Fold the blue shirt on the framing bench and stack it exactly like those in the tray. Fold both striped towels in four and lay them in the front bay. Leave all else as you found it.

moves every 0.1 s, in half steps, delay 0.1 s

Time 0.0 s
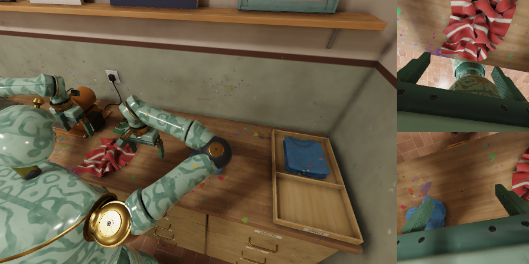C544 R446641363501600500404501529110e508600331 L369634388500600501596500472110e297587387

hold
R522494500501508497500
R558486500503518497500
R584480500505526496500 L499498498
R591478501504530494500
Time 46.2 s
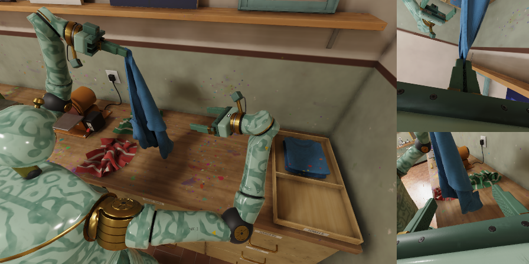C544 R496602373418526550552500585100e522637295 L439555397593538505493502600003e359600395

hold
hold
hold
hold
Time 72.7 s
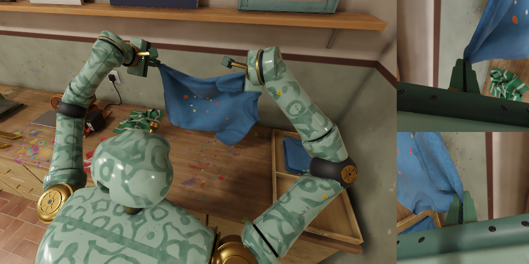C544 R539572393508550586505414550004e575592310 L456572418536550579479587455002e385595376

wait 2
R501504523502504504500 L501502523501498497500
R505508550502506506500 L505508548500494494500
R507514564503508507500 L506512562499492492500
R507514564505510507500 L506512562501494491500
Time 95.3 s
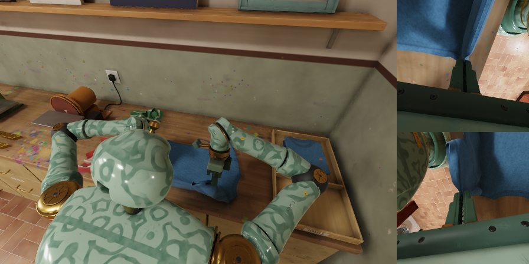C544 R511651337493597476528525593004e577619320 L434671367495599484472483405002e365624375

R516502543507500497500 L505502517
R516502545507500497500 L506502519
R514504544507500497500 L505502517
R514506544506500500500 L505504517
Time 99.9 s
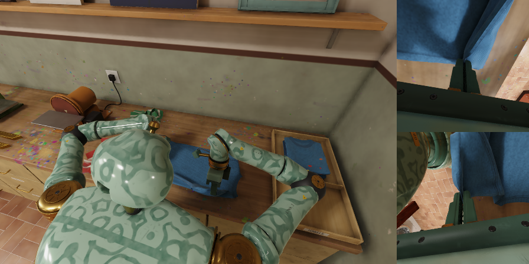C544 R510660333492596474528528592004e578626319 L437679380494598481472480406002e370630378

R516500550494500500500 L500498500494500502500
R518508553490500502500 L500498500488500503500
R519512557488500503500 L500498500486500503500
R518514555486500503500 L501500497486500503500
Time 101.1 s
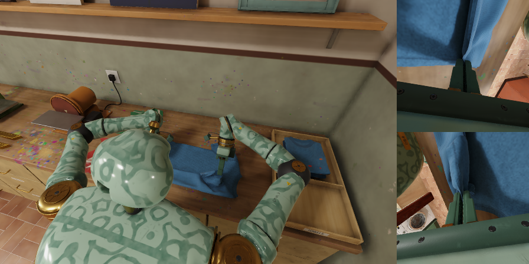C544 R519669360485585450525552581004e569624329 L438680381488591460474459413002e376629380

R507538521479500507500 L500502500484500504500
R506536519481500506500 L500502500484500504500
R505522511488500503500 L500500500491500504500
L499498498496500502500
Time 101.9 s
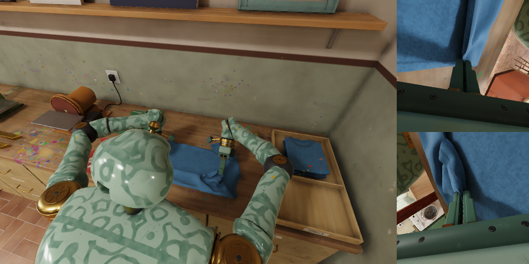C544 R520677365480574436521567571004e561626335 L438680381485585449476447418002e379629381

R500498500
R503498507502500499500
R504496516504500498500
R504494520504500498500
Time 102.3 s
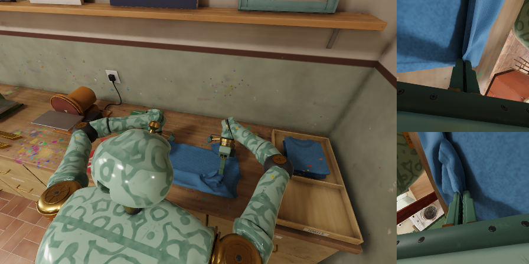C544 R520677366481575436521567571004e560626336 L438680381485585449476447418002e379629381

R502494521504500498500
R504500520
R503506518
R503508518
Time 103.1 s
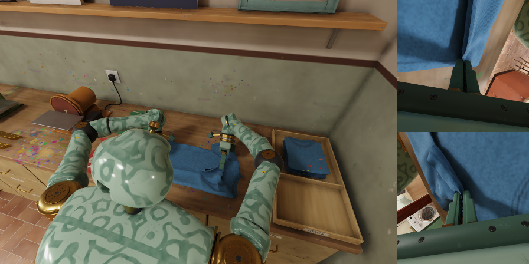C544 R522678373481576438522565573004e554625339 L438680381485585449476447418002e379629381

hold
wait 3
R497488503
R493478509
R492472512
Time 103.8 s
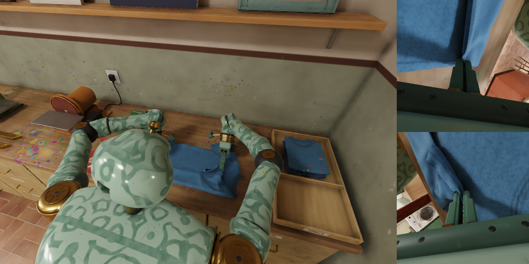C544 R522678374482577438522564573004e553624340 L438680381485585449476447418002e379629381

R493476514
R496490517
R501504517
R504514509
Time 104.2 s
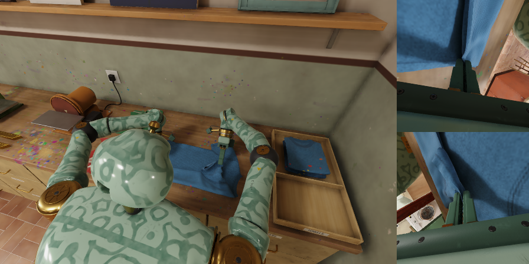C544 R520674377482577438522564573004e549621342 L438680381485585450476447418002e379629381

R506518500
R506520493
R504520494
R503512497
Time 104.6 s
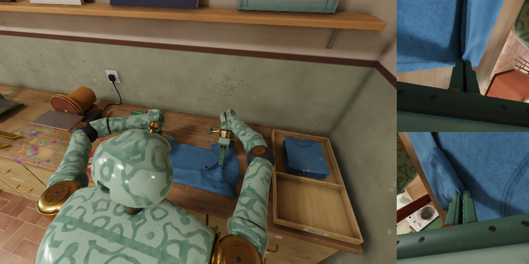C544 R521677378482576438522564573004e548623342 L438680381485585449476447418002e379629381

hold
hold
hold
R500498500500500500506 L500498500500500500510
R501496502500500500516 L500496500500500500518
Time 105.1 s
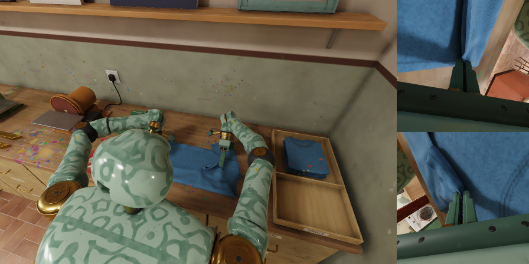C544 R522679378482577438522564573004e548624342 L438680381485585450476447418002e379629381

L500494500
R501494502500500500505 L501494502500500500505
R505486511 L504488509e510468503
R507478523 L505484513e518424501
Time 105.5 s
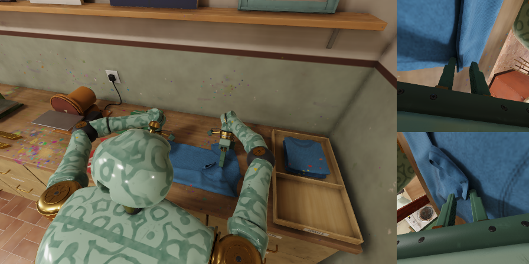C544 R522678378482577438522564573025e547624342 L438679382485585449476447418025e380628381

R506482519 L503488512502498499500e515430500
hold
hold
hold
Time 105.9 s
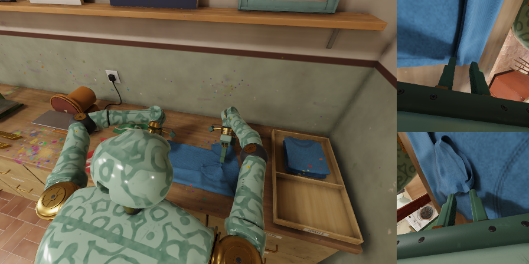C544 R523676381481577438522564573025e542622344 L438678384485585450476448418025e382617381

hold
L499498498
R499498498501502497504 L500498500502500499505
R501490493506506493500 L500490506508500499500
R502482488515510489503 L501482513514500497505
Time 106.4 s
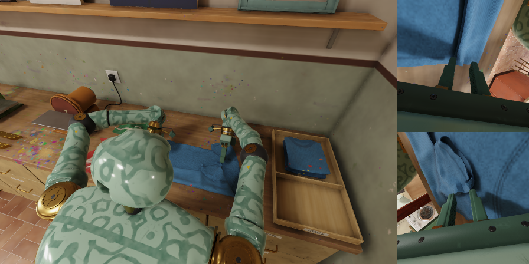C544 R523676381482577439523564573029e542622344 L438677384486585450476448418030e382617381

R504476488521512487500 L502476516517502495500
R502474488520514485504 L502478516517502495505
R502474488520514485500e551496471 L503478518517500495500
R503478486518516486500 L504478520517500495500
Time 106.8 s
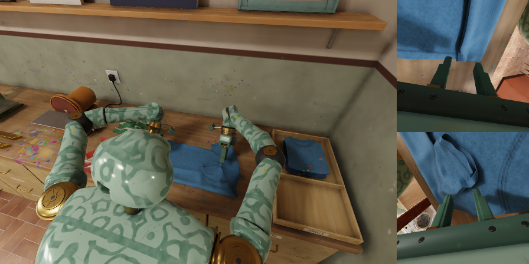C544 R524672379484584448532554578036e555619339 L439674387488590459475457414040e380615380

R502488480516520487500 L504478526517500495500
R501498471514524488500 L505482533516500496500
R500502468515528489500 L507482538514500497500
R502504467515528489500 L510480539513500495504
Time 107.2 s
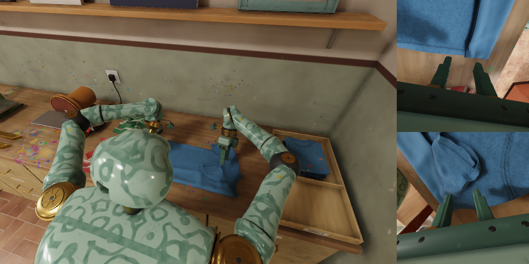C544 R524669375488592462549538578036e564621332 L440669393491595471473470409040e379612379

R502504467513528490500 L510480539513500495500
R500504468513528490500 L508480540514500497500
R500504468513528490500 L508480540514500497500
R502502467513528490500 L507480538514502497503
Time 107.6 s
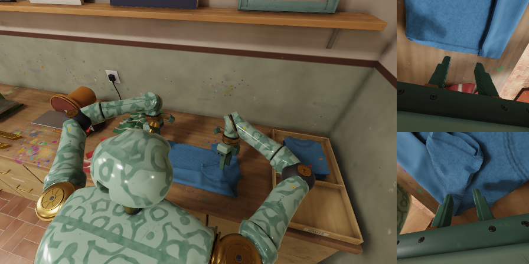C544 R524670369489596475567526570036e573625325 L441666401494598480473479406044e380611380

R502502467513528490500 L507482538514500497500
R502502469515528489500 L508480540514500497500
R504504468515528489500 L508480540514500497500
R503504466513528490500 L508480540516500496503
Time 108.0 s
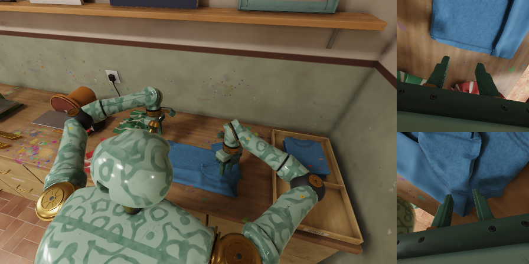C544 R525671362493599488581513557036e579628318 L443662410496599489472488405047e382610380

R503502466513528490500 L507480538515500494500
R502502469513526490500 L506480536513500495500
R501500480508516492500 L503488523
R499500492 L503494507
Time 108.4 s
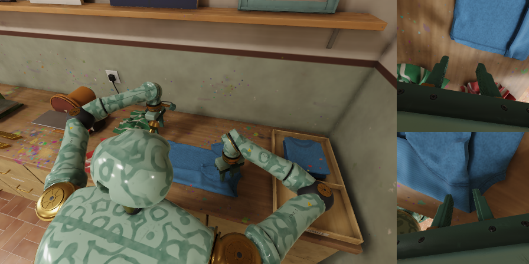C544 R526672356499600499591501541036e582630313 L444658418500600498472498404050e384610380

R499500498
hold
R501502497
R502514499
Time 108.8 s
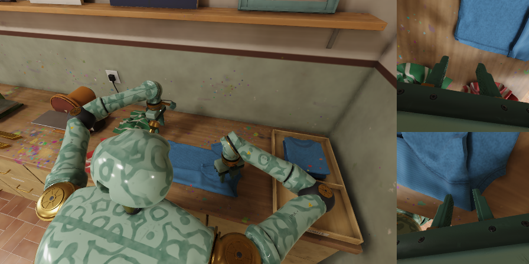C544 R526672355500600500592500538036e583630313 L445657419500600499472499404050e385609380

R503530501
R504540500
R504538500
R502532499
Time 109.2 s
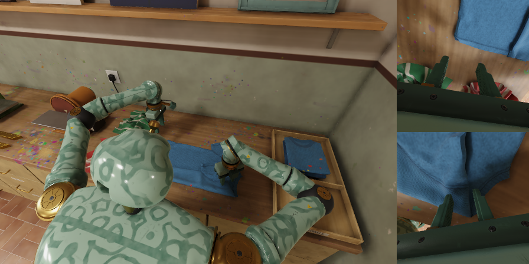C544 R527678355501600499592500538036e583633312 L445657419500600499472499404050e385609380

R500524500500502500491
R502514499
R502504499500500500484
R504500500
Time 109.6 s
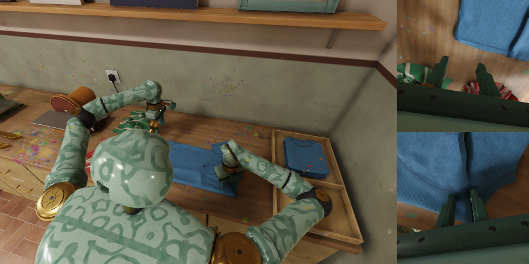C544 R527683355500600499593500538018e583636311 L445657419500600499472499404050e385609380

R503500501500500500491
R503498501
R502498499500500500495
R504500500
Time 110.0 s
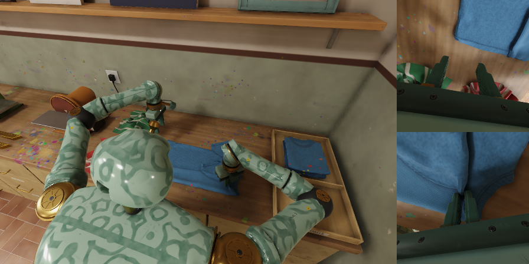C544 R528683355500600499593500538003e583636311 L445657419500600499472499404050e385609380

hold
R502500499
hold
R500498500502500499490
hold
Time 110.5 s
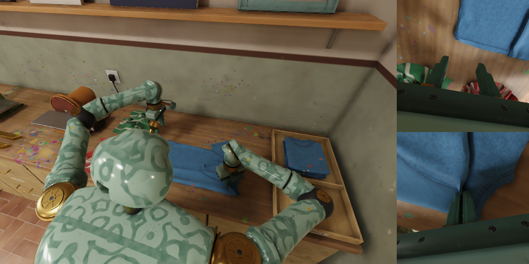C544 R528683356500600499593500538003e583635310 L445657419500600499472499404050e385609380

hold
hold
R500494494
R498486490
R498482490
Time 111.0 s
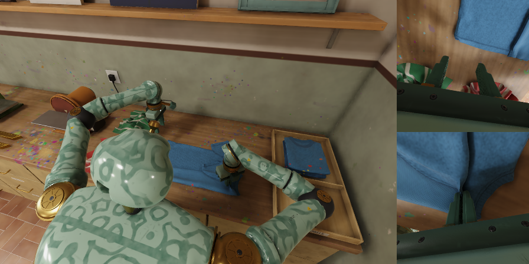C544 R528682355501600500593499538003e583635310 L445657419500600499472499404050e385609380

R495482489
R494488485
R494494481
R495496478
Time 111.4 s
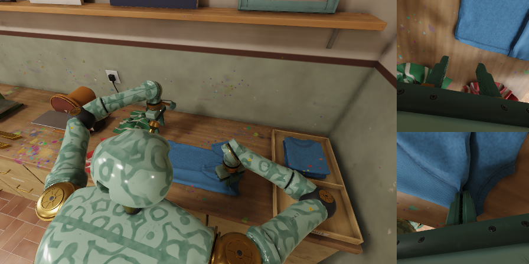C544 R527679353501600500593499538003e584634310 L445657419500600499472499404050e385609380

R495498476498500501500
R493498477e504510494
R493498479
R495498487
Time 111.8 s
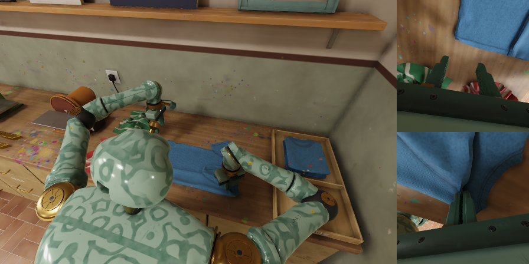C544 R526679348500600500593500538003e585634308 L445657419500600499472499404050e385609381

R498498494
hold
hold
R495502489
R491504478
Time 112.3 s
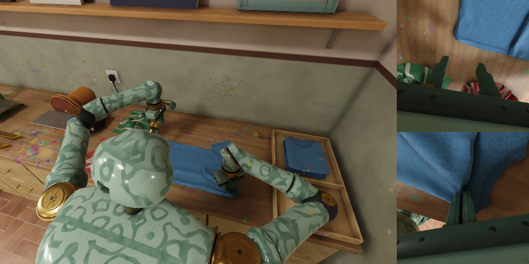C544 R526679347500600499593500538003e585635308 L445657419500600499472499404050e385610381

R492510480
R495514489500500500510
R496510495500500500507
hold
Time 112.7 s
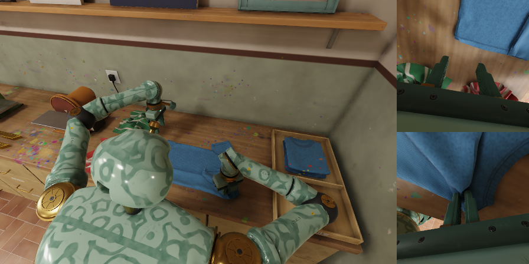C544 R524681344501600500593500538013e585636307 L445657419500600499472499404050e385610381

hold
R500498500501500502510
hold
R502500499500500500500
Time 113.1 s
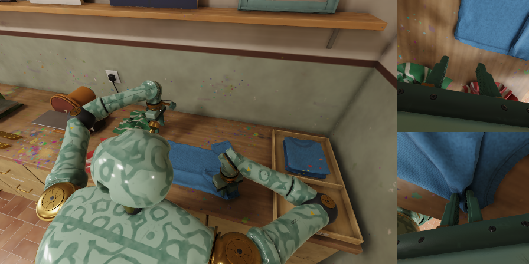C544 R524681344500600500593500538020e585637307 L445657419500600499472499404050e385610381

hold
R499498498500500500510
hold
R500496500
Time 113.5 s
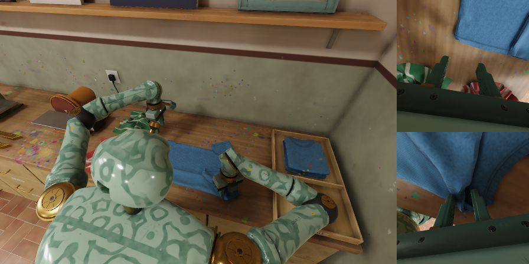C544 R524681344500600500592500538030e585637307 L445657419500600499472499404050e385610381

R501484502
R502468504500500500504
R502458504
R502458504
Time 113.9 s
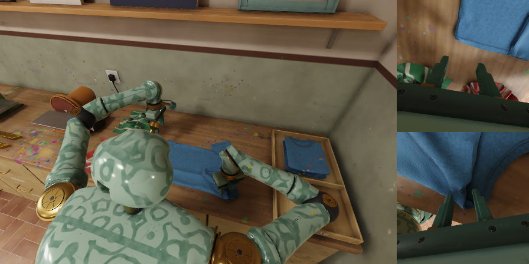C544 R524677344500600500592500538034e585635308 L445657419500600499472499404050e385610381

R500472504
hold
R499500498
hold
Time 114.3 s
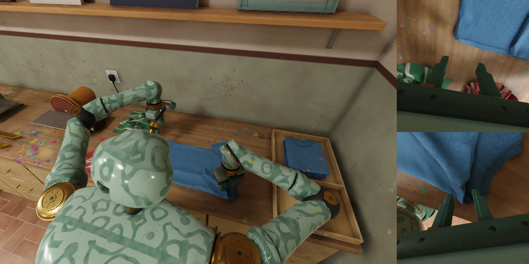C544 R524672345500600500592500538034e585632309 L445657419500600499472499404050e385610381

R502498504500498500500
R503492529500486500500
R505484559500472500503
R506480573502466499500
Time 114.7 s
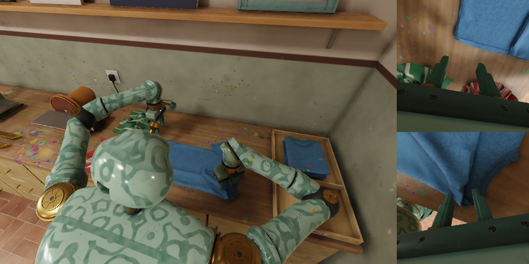C544 R525672349500600499590500544034e585631309 L445657419500600500472500404050e385610381

R507480575501466497500
R507480575502466499500
R508478577502464499500
R508478577502464499500
